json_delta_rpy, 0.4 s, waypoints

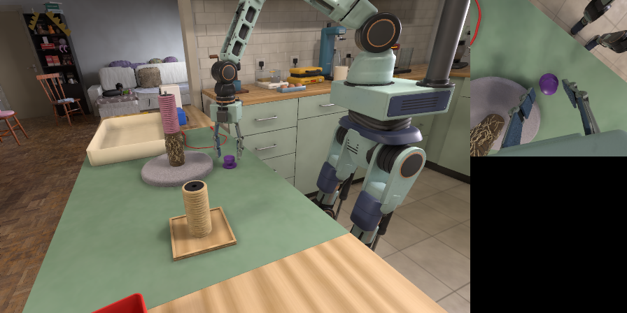R 499 -81 55, 1 0 -100, -87 49 -1, 68. Base. Camera 627 731 409, -17 -90 -41, -98 21 -5

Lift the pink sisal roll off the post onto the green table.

{"arm": {"position": {"x": 5.9, "y": -1.3, "z": 55.8}, "rotation": {"roll": 2.6, "pitch": -8.9, "yaw": -18.8}}}
